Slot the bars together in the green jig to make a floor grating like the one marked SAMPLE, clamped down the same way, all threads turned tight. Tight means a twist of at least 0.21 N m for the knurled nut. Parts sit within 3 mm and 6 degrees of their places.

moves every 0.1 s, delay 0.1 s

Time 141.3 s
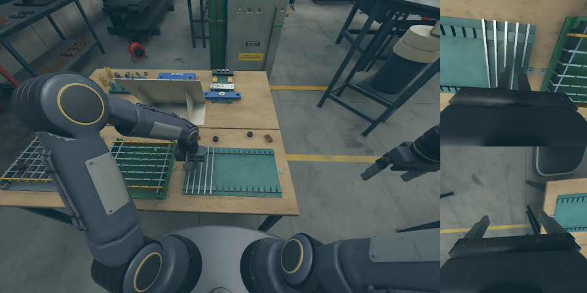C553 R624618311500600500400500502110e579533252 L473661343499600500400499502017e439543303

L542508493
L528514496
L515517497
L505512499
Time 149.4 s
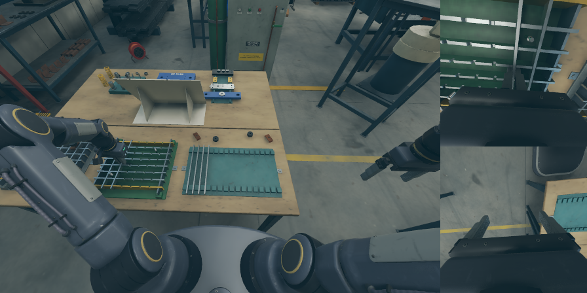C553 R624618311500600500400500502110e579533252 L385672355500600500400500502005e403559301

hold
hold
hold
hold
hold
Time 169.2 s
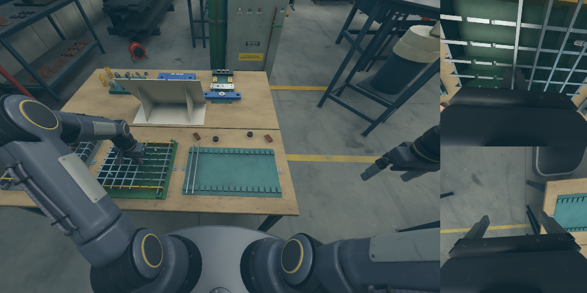C553 R624618311500600500400500502110e579533252 L405672354500600500400500502014e410554302

hold
hold
hold
hold
L501486499
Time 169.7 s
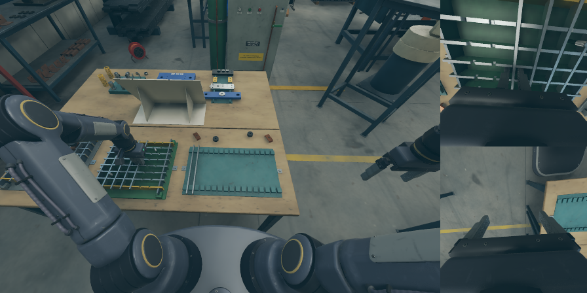C553 R624618311500600500400500502110e579533252 L405672354500600500400500502017e410555302

L504474499
L519472496
L534479492
L545487489
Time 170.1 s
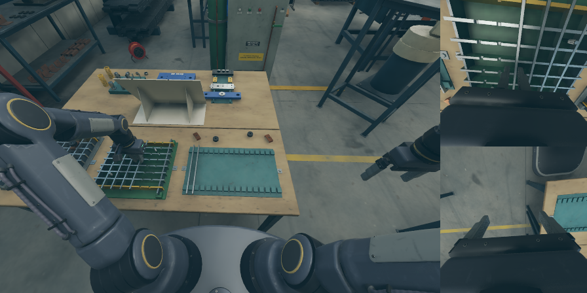C553 R624618311500600500400500502110e580533252 L411663353500600500400500502017e414548297

L550494488
L551499488
L552500489
L552500488
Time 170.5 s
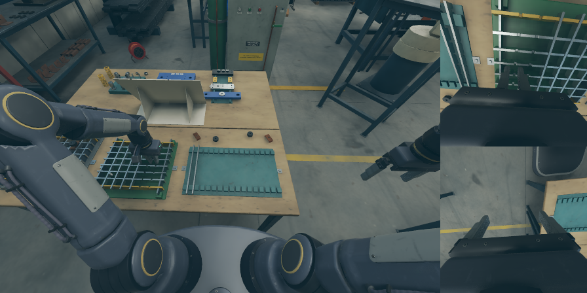C553 R624618311500600500400500502110e579533252 L432661349499600500400499502017e422544297

L552499488
L552499488500500499500e518498506
L552500488
L547504489
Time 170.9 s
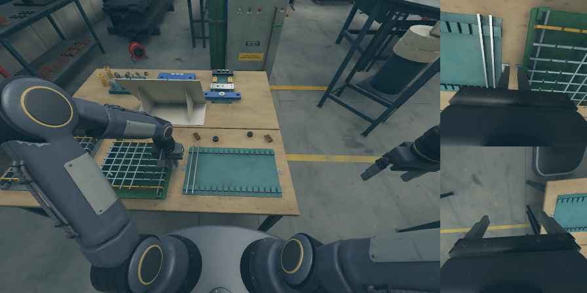C553 R624618311500600500400500502110e579533252 L452660345500600500400500502017e428543299

L541509490
L528515493
L513517496
L505512498
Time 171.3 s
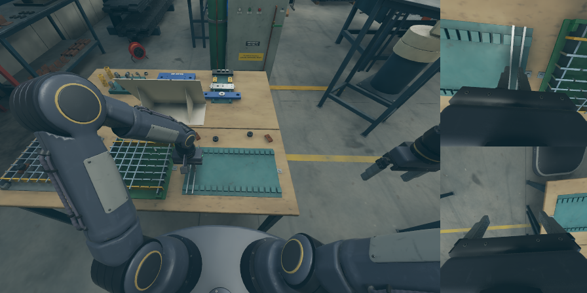C553 R624618311500600500400500502110e579533252 L470665341500600500400500502017e439545306

hold
hold
hold
hold
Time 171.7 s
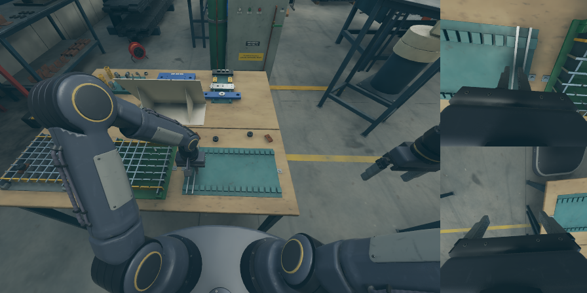C553 R624618311500600500400500502110e579533252 L470667341500600500400500502017e440545306

hold
hold
L498499500
hold
L499500499
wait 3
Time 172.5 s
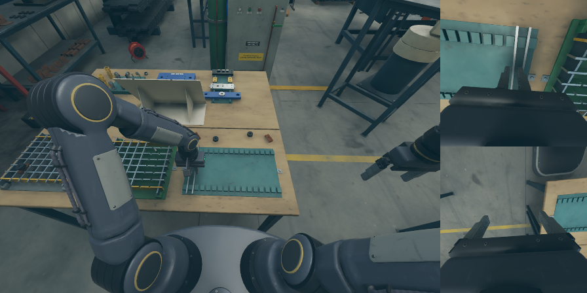C553 R624618311500600500400500502110e579533252 L470667341500600500400500502017e440545306

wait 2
L499505508
L500512517
L500516521
L500517520
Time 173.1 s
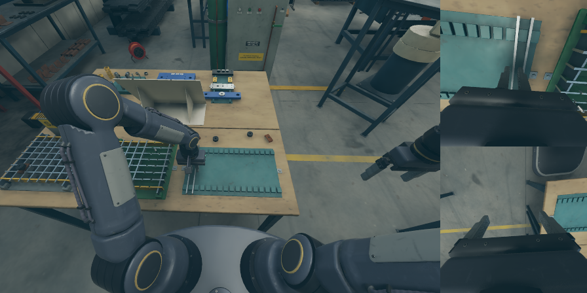C553 R624618311500600500400500502110e579533252 L470671346500600500400500502017e440548310

L500516515
L499513510500500500483
L499507505
L500502501501500500500
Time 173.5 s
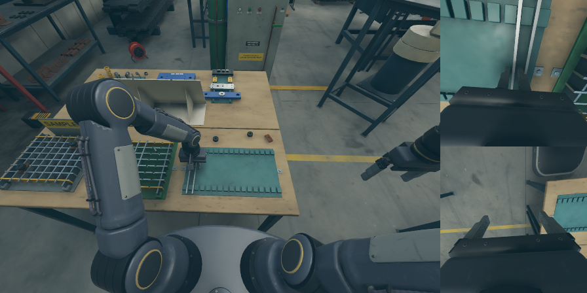C553 R624618311500600500400500502110e579533252 L470678353500600499400500502017e442555317

hold
hold
hold
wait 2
L499488500
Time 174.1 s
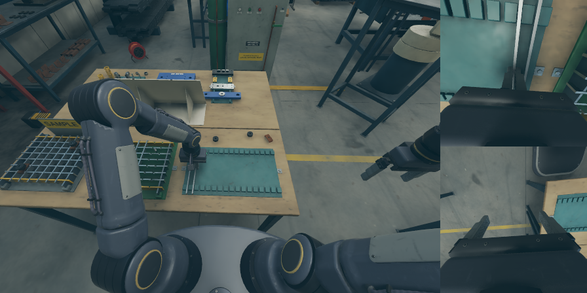C553 R624618311500600500400500502110e579533252 L470678353500600500400500502005e443555317

L499475500
L497462499
L491459499
L475467500
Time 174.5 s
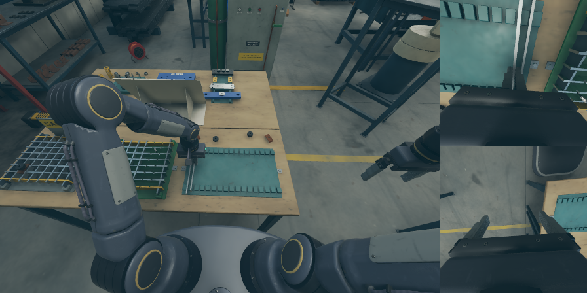C553 R624618311500600500400500502110e579533252 L469664353500600500400500502005e438548309

L459480501
L450491501
L449497501
L448499501
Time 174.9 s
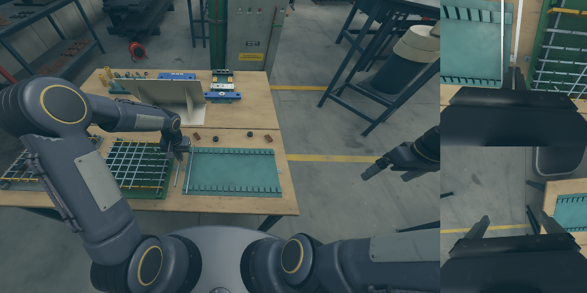C553 R624618311500600500400500502110e579533252 L450659353500600500400500502005e428545302

L448499501
L449499501
L450500501
L454504500
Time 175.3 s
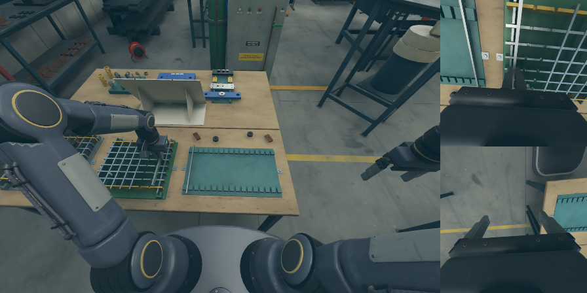C553 R624618311500600500400500502110e579533252 L430659354500600500400500502005e421546298

L461508500
L473513500e486510505
L486515500
L494510500
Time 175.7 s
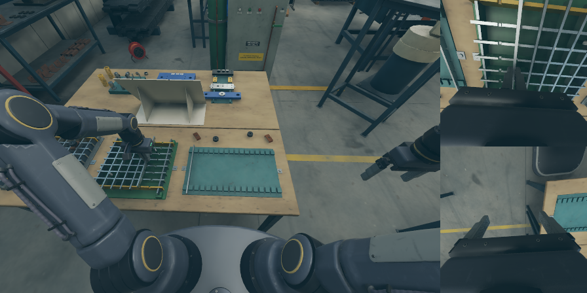C553 R624618311500600500400500502110e580533252 L416665354500600500400500502005e413550299

hold
L500499499
hold
hold
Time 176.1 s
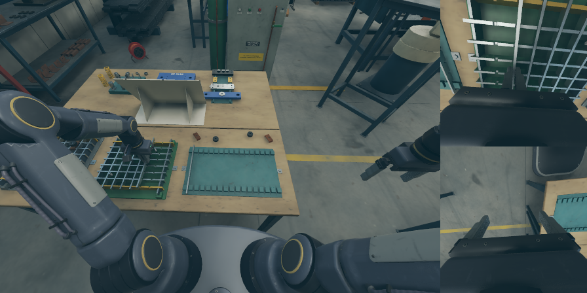C553 R624618311500600500400500502110e579533252 L415666354500600500400500502005e413550300

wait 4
L500503499
L500508499
L500510499
L500509499
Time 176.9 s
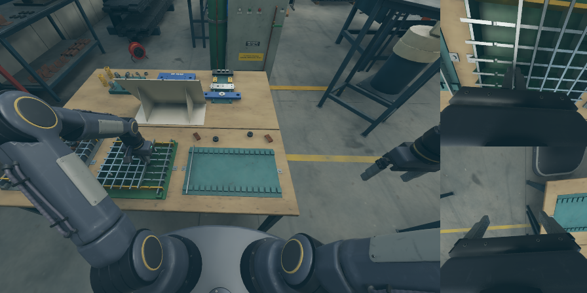C553 R624618311500600500400500502110e580533252 L415669354500600500400500502005e413552301

L500508499
L500507499
L500504499
hold
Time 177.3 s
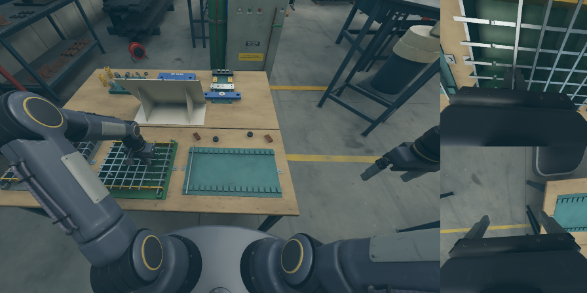C553 R624618311500600500400500502110e579533252 L415671354500600500400500502005e413553303

hold
L500502499500500500512
hold
hold
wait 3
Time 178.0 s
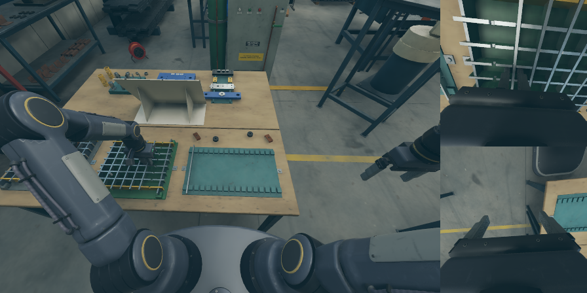C553 R624618311500600500400500502110e580533252 L415672354500600500400500502017e413554303

hold
hold
hold
L501487499
L503476498
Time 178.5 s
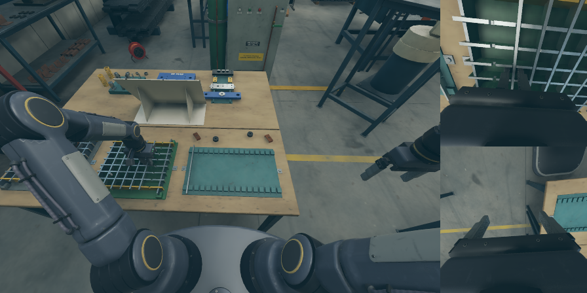C553 R624618311500600500400500502110e580533252 L415670354500600500400500502017e413552302

L516473495
L529478491
L539486489
L545494487
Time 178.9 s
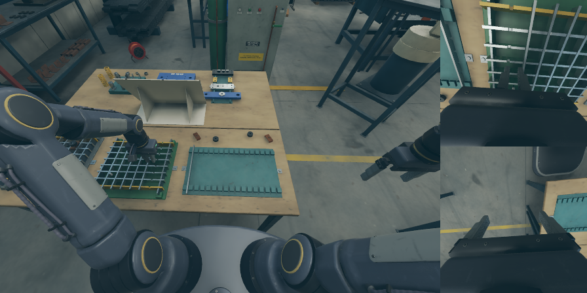C553 R624618311500600500400500502110e579533252 L426661351500600500400500502017e418546297

L548498486
L549499486
L547500487
L548501486
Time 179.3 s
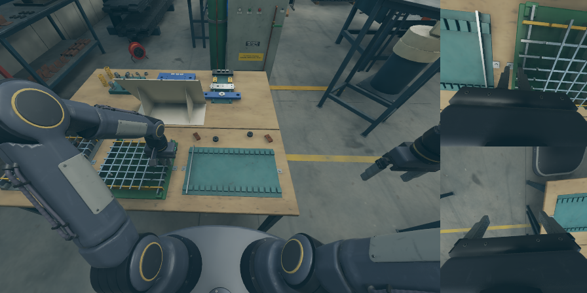C553 R624618311500600500400500502110e579533252 L447661346499600500400499502017e426543298

L543505487
L535509489
L524514493
L512516496
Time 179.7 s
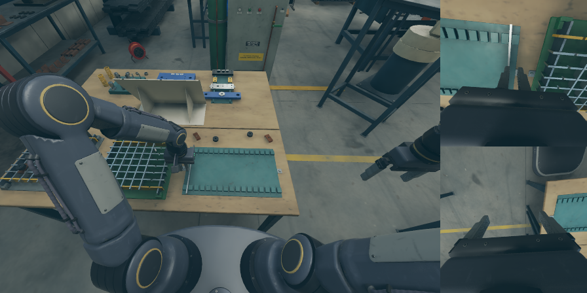C553 R624618311500600500400500502110e579533252 L463665342499600500400499502017e435544303

L503511498
hold
hold
hold
hold
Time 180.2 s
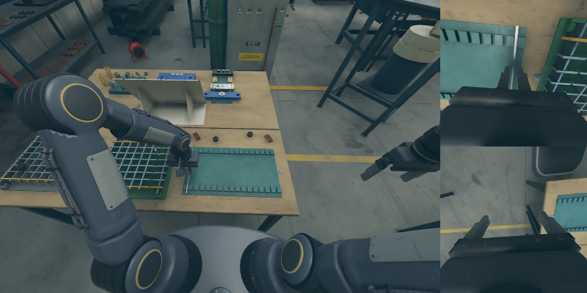C553 R624618311500600500400500502110e579533252 L464668341500600500400500502017e436545305

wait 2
L500506508
L500513517
L500517521
L500517520
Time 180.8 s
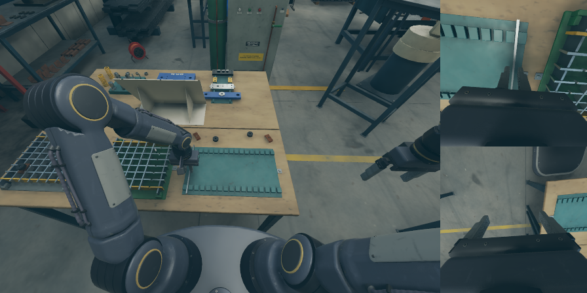C553 R624618311500600500400500502110e579533252 L464671346500600500400500502017e437550311

L500516516
L500513511501500500483
L500507505
L500502501
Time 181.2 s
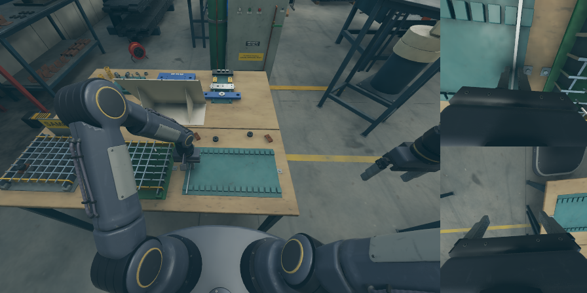C553 R624618311500600500400500502110e579533252 L464677352500600500400500502017e438554316

L499500499
L499500499
hold
hold
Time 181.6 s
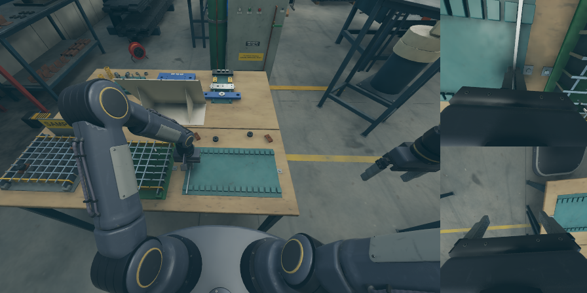C553 R624618311500600500400500502110e579533252 L464678353500600500400500502005e439555316

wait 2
L500487499
L499472499
L494460499e483482477
L485457499e479483473
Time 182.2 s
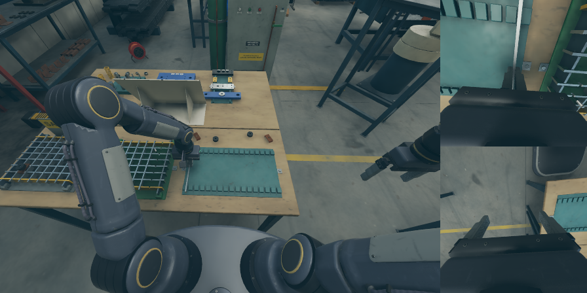C553 R624618311500600500400500502110e579533252 L463668353500600501400500502005e435549310

L468469501
L454483502
L445494502
L444498501
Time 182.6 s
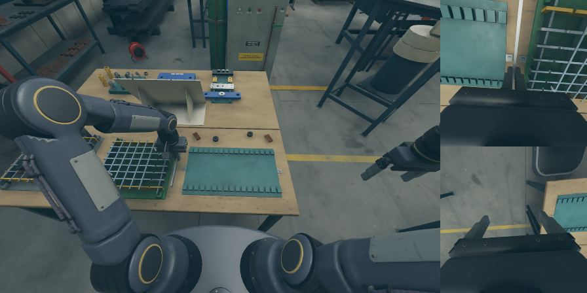C553 R624618311500600500400500502110e579533252 L449659353500600500400500502005e428546302

L449503501
L455507501
L468513500
L483516500
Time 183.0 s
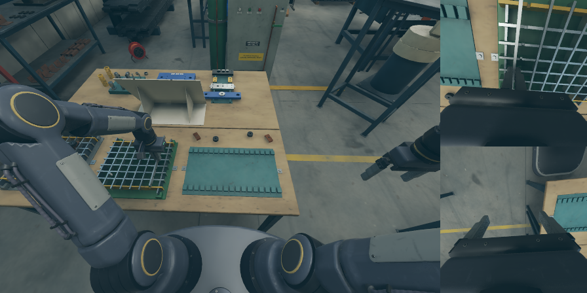C553 R624618311500600500400500502110e579533252 L428661354500600500400500502005e419547299

L493511500
hold
hold
hold
hold
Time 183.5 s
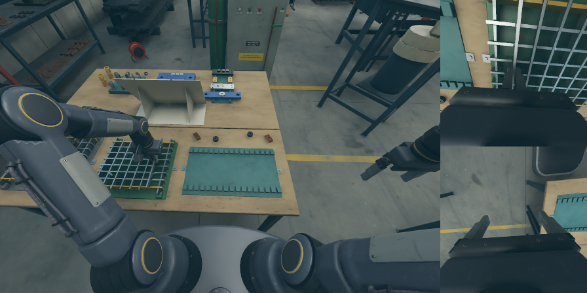C553 R624618311500600500400500502110e579533252 L425665354500600500400500502005e417549301

hold
L501499499
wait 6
L500504499
L499509499
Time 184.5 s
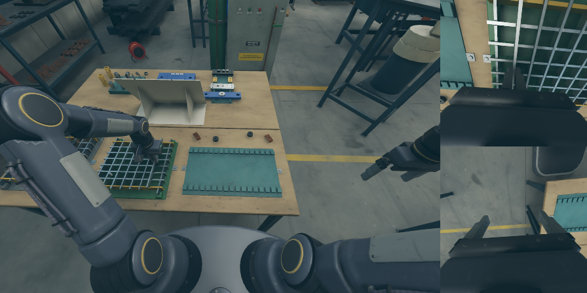C553 R624618311500600500400500502110e579533252 L425665354500600500400500502005e417549301

L499510499
L500508499
L500508499
L500508499
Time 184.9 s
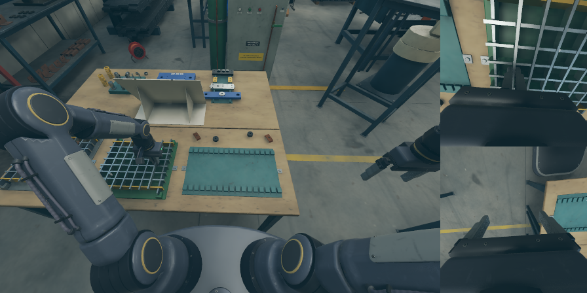C553 R624618311500600500400500502110e579533252 L425670354500600500400500502005e417552304

hold
L500502499
hold
hold
L500502499500500500512
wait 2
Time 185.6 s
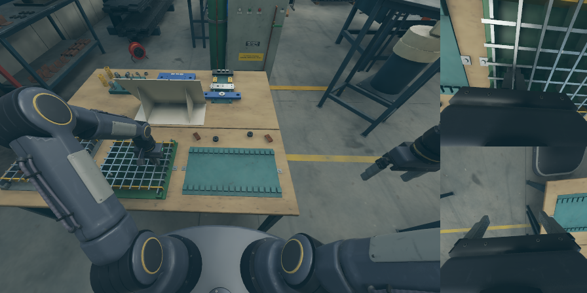C553 R624618311500600500400500502110e579533252 L425671354500600500400500502005e417552305

hold
hold
hold
hold
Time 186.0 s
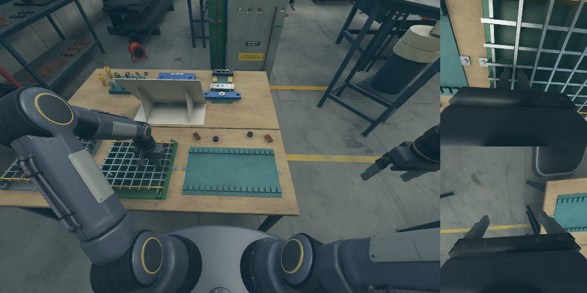C553 R624618311500600500400500502110e579533252 L425672354500600500400500502017e417552305

hold
hold
L500488500
L502476501500501500540
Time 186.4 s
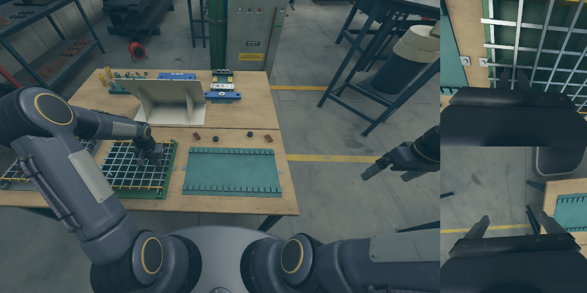C553 R624618311500600500400500502110e579533252 L425670354500600500400500502017e417551304

L509473509500506500540
L516477518500512500540
L521486525500516500540
L524493528500517499532
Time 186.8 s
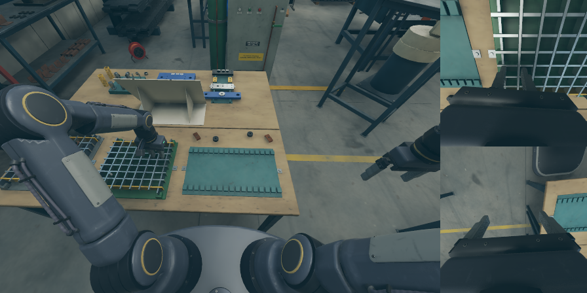C553 R624618311500600500400500502110e579533252 L430661360500600501401500514039e418549302

L525498529500518500500
L525499529500518500500
L525499529500518500500
L525500529501518500500
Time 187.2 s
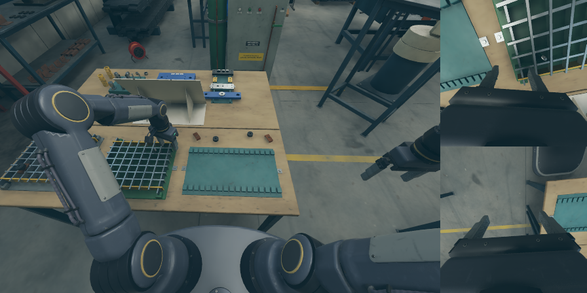C553 R624618311500600500400500502110e579533252 L442660374500600500410500543064e423556313

L525500528501517500500
L525500529500517500500
L525499529500517500500
L525500529500518500500
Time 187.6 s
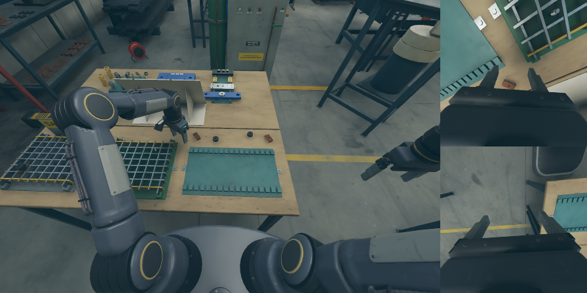C553 R624618311500600500400500502110e579533252 L451661385500600500422500562064e427562320

L524500528501517500500
L525502528501517499500
L522508526501515499500
L519515523500512500500
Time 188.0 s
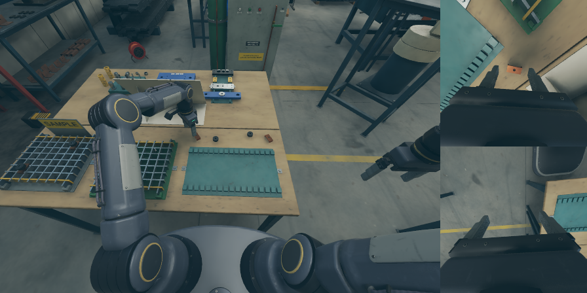C553 R624618311500600500400500502110e579533252 L463662399501600500442500581064e437576331

L512519514500507500500
L505519505
L500512500
hold
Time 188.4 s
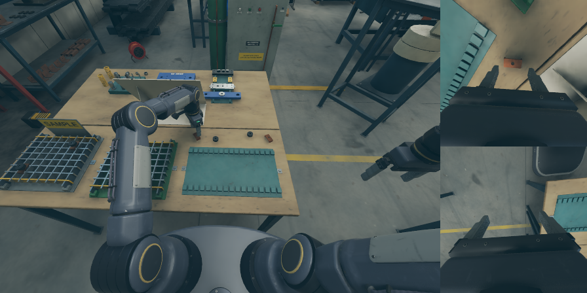C554 R624618311500600500400500502110e579533251 L466670403500600499447501585064e441583334

L499499499
hold
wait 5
L500510498
L500521496501499501500
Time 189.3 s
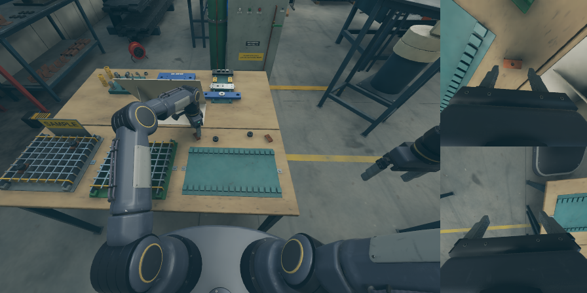C553 R624618311500600500400500502110e579533252 L466670403501600500447500585064e441584335

L499523496
L499518498500500500460
L499510499500500500460
L500504500500500500460
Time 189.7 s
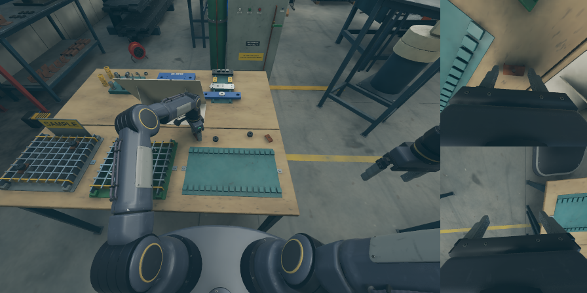C554 R624618311500600500400500502110e579533252 L466679402500600500447500585064e441587336

L500501499
L500500499500500500460
L499499499500500500460
L499499499500500500490
